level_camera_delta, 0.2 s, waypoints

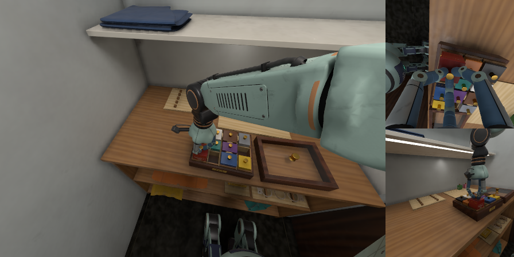R 34 448 262, 1 100 -1, 50 0 87, 8, tips 0 -12 146, 11 6 146, -11 6 146. Base. Camera 560, 0 78 62, 100 0 0

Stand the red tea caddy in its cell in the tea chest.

R500515500502500502492t500510495i489494493m511492493 B500500500
